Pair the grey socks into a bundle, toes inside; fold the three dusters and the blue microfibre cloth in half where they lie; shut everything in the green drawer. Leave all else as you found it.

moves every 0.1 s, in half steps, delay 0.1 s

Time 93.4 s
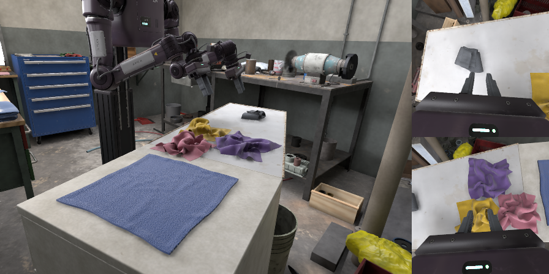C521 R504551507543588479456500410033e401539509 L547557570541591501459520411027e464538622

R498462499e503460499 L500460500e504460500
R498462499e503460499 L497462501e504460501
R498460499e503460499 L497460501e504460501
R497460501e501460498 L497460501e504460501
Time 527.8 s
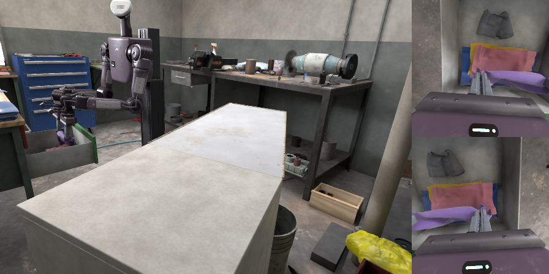C521 R279639629487598488433500575003e323595712 L307639597488599488433500574004e397595632

R527478524496500505500 L527480525496500505500
R527484524497500503500 L525484523497500503500
R525488525497500503500 L524488522497500503500
R524488522497500503500 L524490522
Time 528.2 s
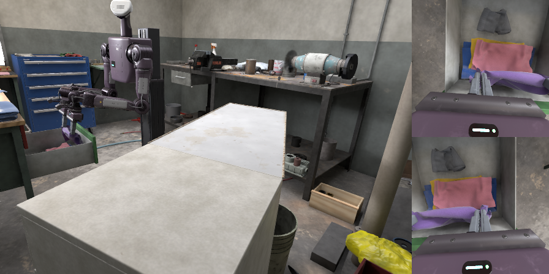C521 R285635634484598485433500574003e328597719 L313634603484598485433500574004e406597634

R524490520497500503500e512502520 L524492522497502503500
R521494519e508502518 L522494520
R512498513e504500512 L513496511499500502500
Re501500503 L505498504
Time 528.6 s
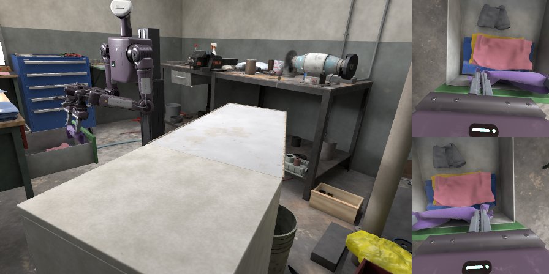C521 R289633638482597484433500574003e331597725 L317633607482597484434500575004e413597635

hold
hold
hold
hold
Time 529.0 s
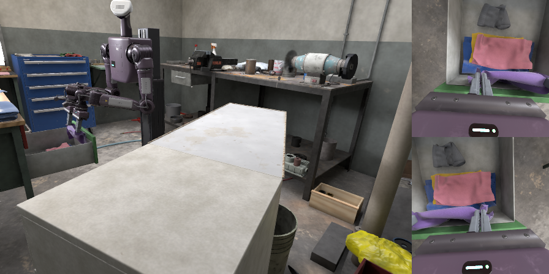C521 R289633638482597484433500574003e331597726 L317633607482597484433500575004e414597635

hold
L500500500
hold
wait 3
R503506503 L502506501501500498500
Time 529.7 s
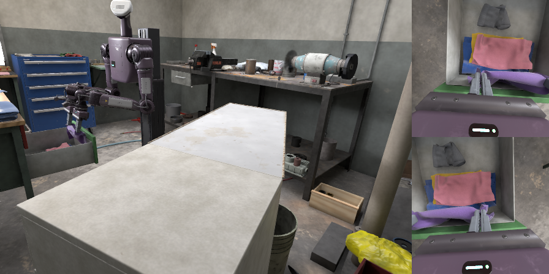C521 R289633638482597484433500574003e331597726 L317633607481597484433500575004e413597635

R503514503501502498500 L503514503
R501518503503500497500 L503518503501500496500
R500518500 L502518501503500497500
R499516497503500499500 L497516497503500497500
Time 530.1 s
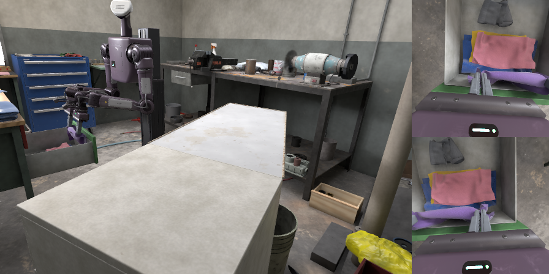C521 R290636638484598485433500574003e331597726 L318636607484597485433500574004e413597635

R493516495503502497500 L495518496
R487518489501500496500 L488518491503500497500
R484518485501500496500 L484518485503500497500
R482516485503500497500 L481516484503500497500
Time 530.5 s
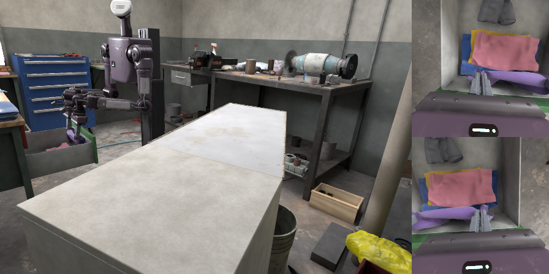C521 R288641637486598487433500574003e329597724 L316641605486598488433500574004e410597635

R483516483503500497500 L481516482
R481514482 L483514483501500498500
R481512484501500498500 L483512483501500496500
R481512484503500497500 L481510484503502497500
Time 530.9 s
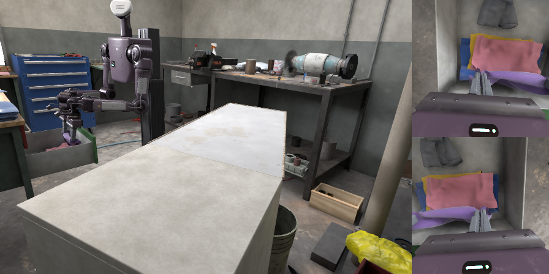C521 R283644632488599489433500574003e326596719 L311644601488599489433500574004e404596633

R481512482 L481512484
R481510482501500498500 L481512482503500499500
R481510484501500498500 L481510482
R482512485503502499500 L482512485501500498500
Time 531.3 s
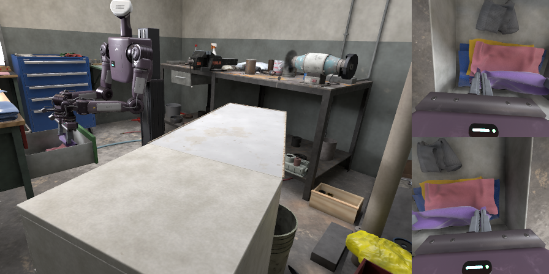C521 R279647628490599491433500574003e322595714 L307647597490599491433500575004e398595631

R482514485503502499500 L482514485501500496500
R482514485501500496500 L482514485
R482516485 L483514483503500499500
R484516485503500499500 L485516483503500499500
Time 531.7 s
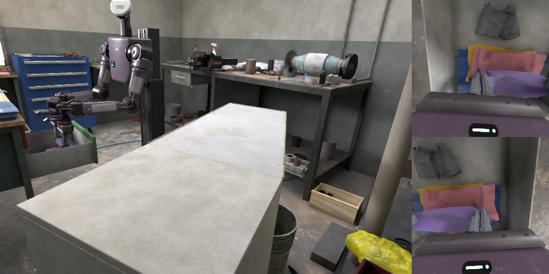C521 R274651625493599493433501575003e318594709 L302651594492599492433500575004e392594628

R484516485503500499500 L484516485501500496500e471486476
R484516485501500498500 L485516488e471486476
R486516486501500498500 L486516486503500499500e473486481
R487516489503500497500 L487518489503500499500
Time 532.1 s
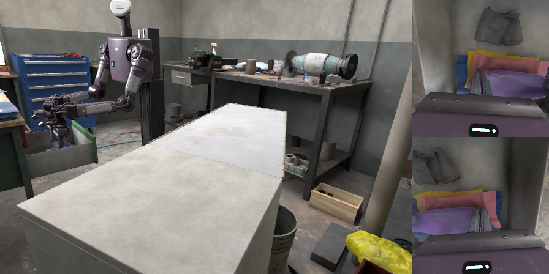C521 R271655621494600494433500575003e313591704 L299655590494600494433501575004e386591624

R487518489 L485518488503500499500
R488520487501500498500 L487520489503500497500
R487518489501500498500 L490518487
R489518489503500497500 L489518489501500498500
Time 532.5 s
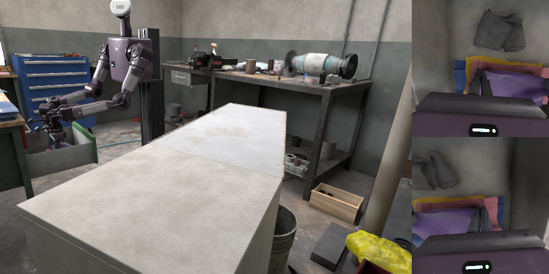C521 R268660619496600496433500574003e309588699 L295660587496600497433500574004e381588621

R491518490 L490518492501500498500
R492518493501500498500 L490518492503500497500
R491518494501500498500 L494518493
L497508497
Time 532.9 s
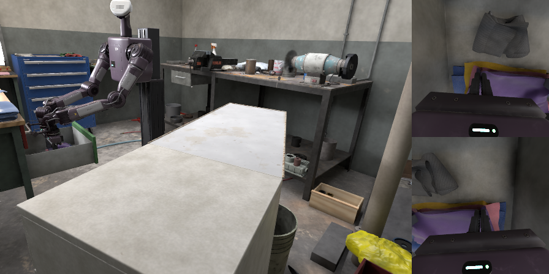C521 R265664616498600498433500574003e306585694 L293664585498600498433500574004e375584618

R500500500
L502498501
hold
hold
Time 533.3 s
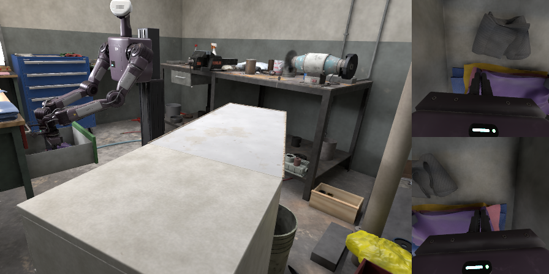C521 R265665616498600498433500574003e305584693 L293665585498600498433500574004e374583618

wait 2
R502504501499500497500 L502502501502500501500
R500510500498500495500 L500508500504500501500
R500512500498500495500 L500512500506502502500
R500512500497500497500e485486488 L500512500506502502500
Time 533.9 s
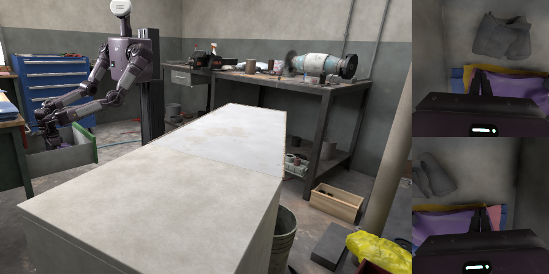C521 R265667616500600497433502574003e304583692 L293666585498600500433499574004e373583617

R500512500497502497500e487488489 L500512500505500504500
R499512502497502497500e492488488 L502512501503500503500
R502512501496500494500e492488486 L502512501503500503500
R502512501 L500510500504500501500
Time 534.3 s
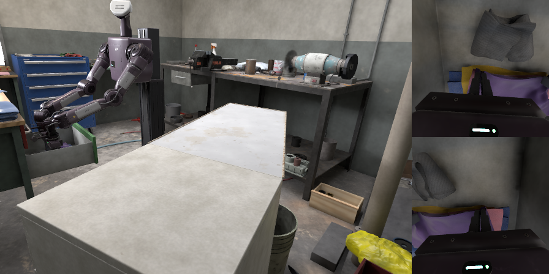C521 R264670616503600495434505575003e302581690 L292670584496600504434494575004e371581616

R502506501499500497500 L502508501504500501500
R502500501
hold
hold
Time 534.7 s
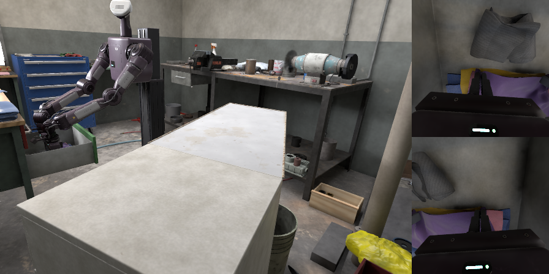C521 R264671616506600494434508574003e301580689 L292671584495600506434492574004e370580616

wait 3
R501500503 L502500501
L502502501
R502500501
hold
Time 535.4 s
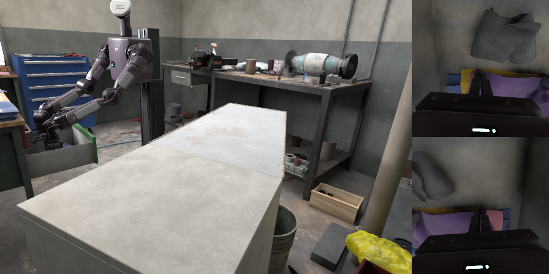C521 R264671616506600494434508574003e301580689 L292672584495600506433492574004e369580615

hold
R501500503
R501500503500500500540 L502500501500500500540
R501500503500500500540 L504500501500500500540
R500500504500500500540 L504498500500500500540
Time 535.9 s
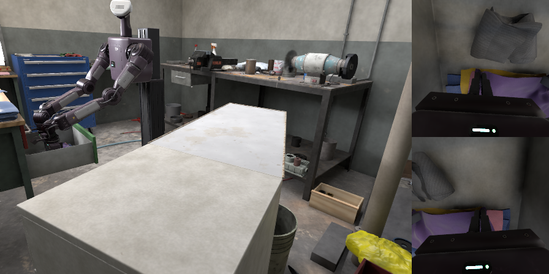C521 R264672615506600494434508574003e301579689 L292672584495600506433492574004e369580615

R500498506500500500540 L505498498500500500540
R500498506500500500540 L505498498500500500540
R498498506499500502531 L504496500500500500533
L504496500
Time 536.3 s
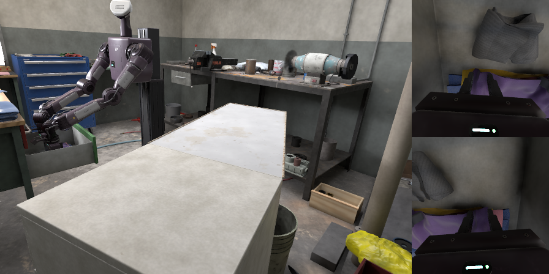C521 R264672616506600494434508574040e301580689 L293672583495600506433492574039e370580615

R499498504
R498498506 L504498500
R498496506 L505498498
hold
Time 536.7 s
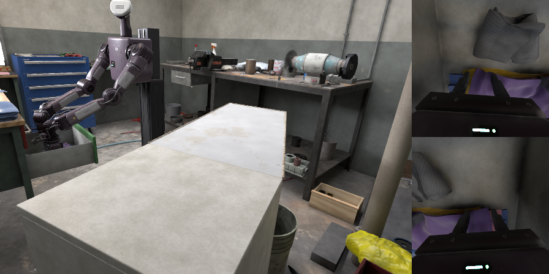C521 R263672617505600494434508574049e301580690 L293672583495600506433492574050e370580615

R500498504
hold
hold
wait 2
L504496501
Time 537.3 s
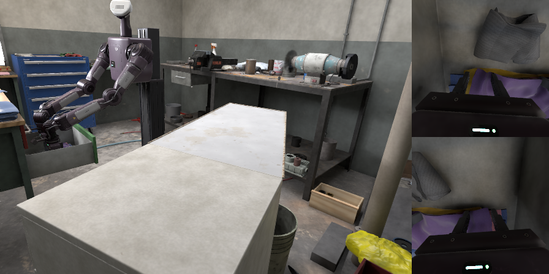C521 R263672617505600494434508574049e301581690 L293672583495600506433492574050e370580615

hold
hold
R502486501 L504486501498500499500
R502474501 L504474501
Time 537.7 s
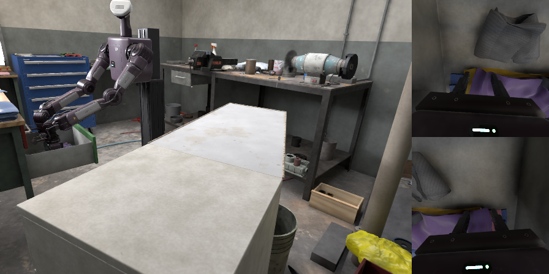C521 R263671617505600494434508574049e301581690 L293671583495600506433492574050e370580615

R501468503502500501500 L503468503498500499500
R501468503504500501500 L502466501499500497500
R502466501 L502466501497500497500
R502466501501500503500 L502464501
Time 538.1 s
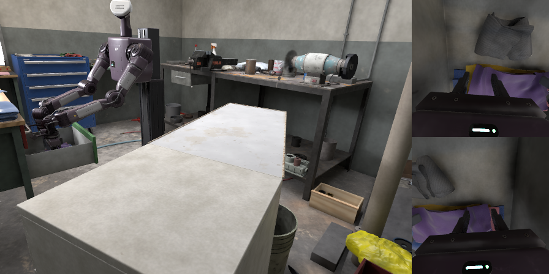C521 R263665617504600496433506574049e302582692 L294665583496600505433494574050e373583617

R503464503500500504500 L505464504496500500500
R506460507498500506500 L507462505495500502500
R510458508498500506500 L508460507495500502500
R511458511498500506500 L511458511495500502500
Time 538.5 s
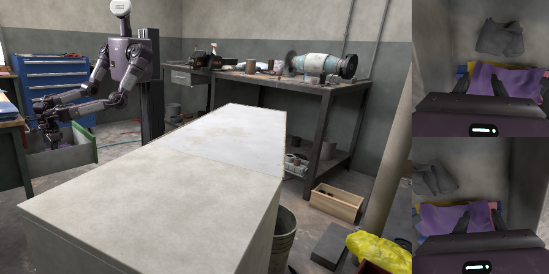C521 R263657618501600495433504574049e305585695 L294657583495600501433496574050e377586619

R514458514498500506500 L516456513495500502500
R517456517498500506500 L520454514495500502500
R521452519497500507500 L521454517492500503500
R522450521499500508500 L522452520492500503500
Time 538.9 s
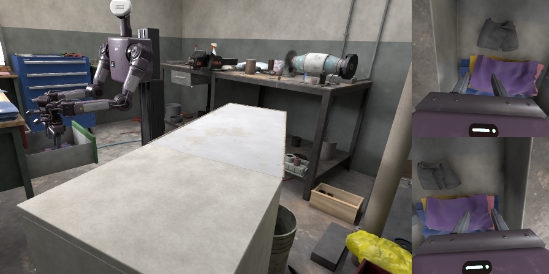C521 R266647621496600493433502574049e311589699 L298647586493600497433498574050e382590624

R524450522500502506500 L525450523495500502500
R524452522499500504500 L524452522495500502500
R516470515499500502500 L515470512
R504490506
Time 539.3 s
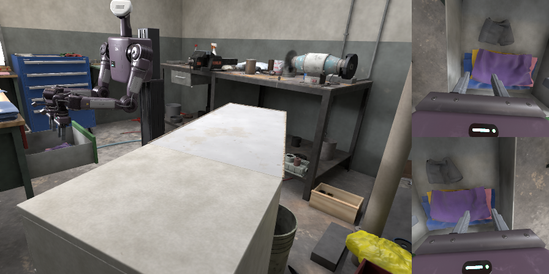C521 R271637626492599492433501574049e320593703 L303636590491599492433500575050e389593630

L500500500
hold
hold
hold
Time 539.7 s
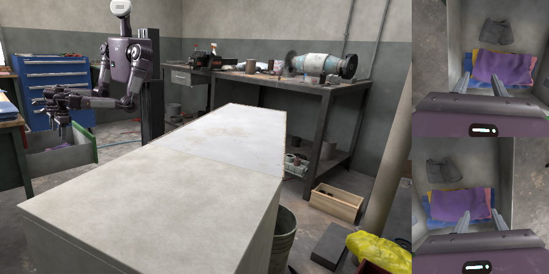C521 R271636626491599492434500575049e321593703 L303636590491599492433500575050e389593630

R491530484500500496492 L481530493504500500492
R481562467501500492500 L463562485509500499500
R473572464501500492500 L458572481510500497500
R478566468499498491500 L463566484509500499496
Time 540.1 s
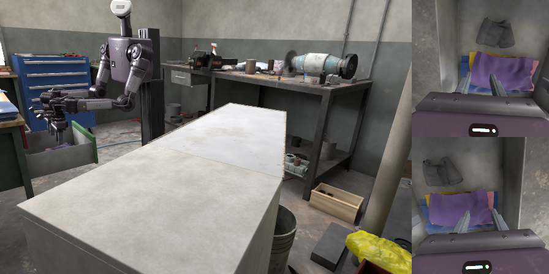C521 R268645621496600493433502575048e316591701 L298645588492600496433498574042e385591627

R482558474497498490500 L471558486510500502500
R485552477497500490500 L474552490511500500500
R489548483499500491500 L481548493509502499500
R494544489499500491500 L489544496508502501500
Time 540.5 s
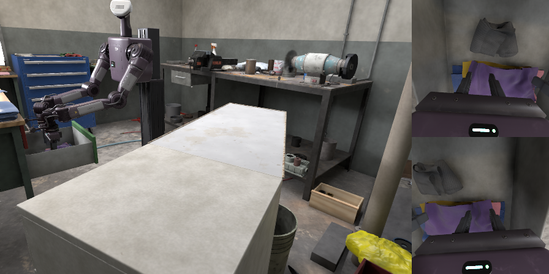C521 R264659615503600493433508574041e306585695 L291658585494600504433493574040e375585620

R499538497 L496538499
R502532501 L500532500502500501500
R501530503500500500500 L504530501
R501528503 L502526501
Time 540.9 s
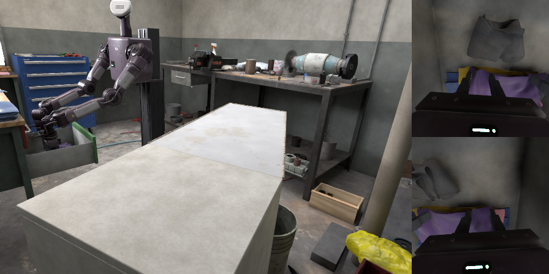C521 R264668614507599493434510574041e302580689 L290668585493599508434490574040e369580616

R502522501 L502522501
R502516501500500500497 L502516501
R501508503 L504510501
R501502503
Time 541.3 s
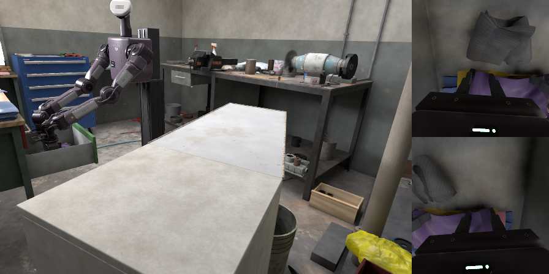C521 R263672614507599493434510574041e301578687 L290672584493599508434490574040e367578615

hold
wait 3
R503500503500500500530 L503500503500500500529
R503502503
L503500503
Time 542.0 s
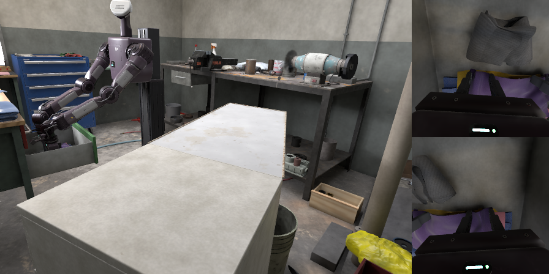C521 R263672614507599493434510574038e301578686 L290672585493600507434490574040e366577615

hold
R502500505 L506500502
R502500507 L506500500
R501500509 L507498498
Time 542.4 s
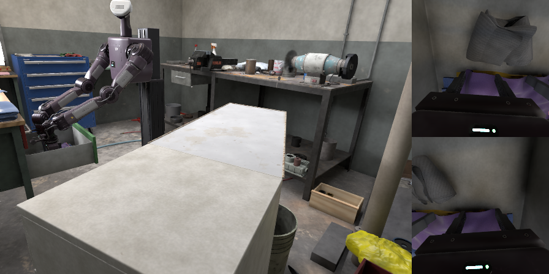C521 R263673614507599493434510574068e301578686 L290673584493600507434490574068e366577615

R499500508 L507498498
R499500508 L507498498
R499498508 L505498498
R499498508 L508498497
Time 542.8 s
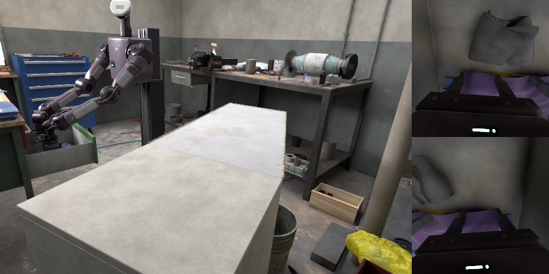C521 R263673615507599493434510574068e300578687 L290673584493599508434490574068e367578615

R497498507 L508496497
hold
hold
hold
R501484503501500503500 L502484501498500499500
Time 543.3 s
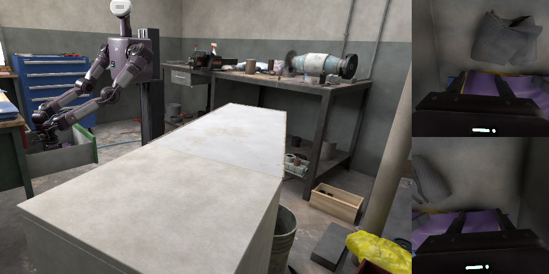C521 R262673616507599493434510574068e300578688 L291673583494599508434490574069e368578614

R501472503 L502472501
R503466503501500503500 L504466501497500497500
R503464503503500503500e498502506 L503464503
R502462501 L503462503496500499500
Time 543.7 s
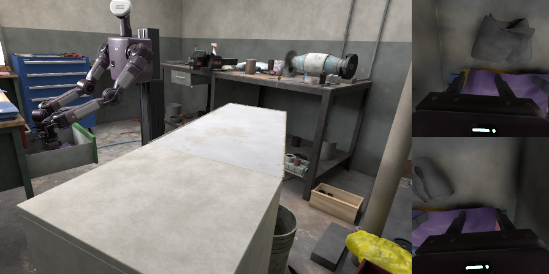C521 R262668616505600494434508574068e302581691 L291668583495600506434492574069e370580616

R502460501501500503500 L503462503
R507458505500500504500 L505458504496500500500
R508456507497500507500 L509454506492500503500
R513454511496500509500 L517454511491500505500
